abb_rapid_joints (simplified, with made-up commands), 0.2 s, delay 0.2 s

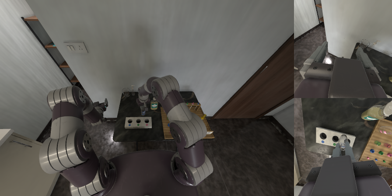R joints -21 35 21 84 -1 30 2, 509 -21 220, 15 5 -99, 33 -94 0, 17. L joints 15 21 44 107 0 -61 0, 543 320 283, 90 24 -35, 26 -97 0, 94. Torso joints 762. Base. Head -6 49. Camera 21 -7 890, 66 -7 -75, -10 -100 0
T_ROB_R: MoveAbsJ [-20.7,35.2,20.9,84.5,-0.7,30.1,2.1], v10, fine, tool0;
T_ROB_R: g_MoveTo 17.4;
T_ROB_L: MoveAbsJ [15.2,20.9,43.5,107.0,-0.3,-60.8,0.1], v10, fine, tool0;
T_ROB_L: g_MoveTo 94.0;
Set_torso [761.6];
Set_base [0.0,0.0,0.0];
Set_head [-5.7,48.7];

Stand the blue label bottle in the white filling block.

T_ROB_R: MoveAbsJ [-32.1,41.4,19.4,78.0,0.3,31.8,0.7], v300, fine, tool0;
T_ROB_R: g_MoveTo 0.0;
T_ROB_L: MoveAbsJ [15.2,20.9,43.5,106.9,-0.3,-60.8,0.2], v10, fine, tool0;
Set_base [0.2,0.1,0.0];
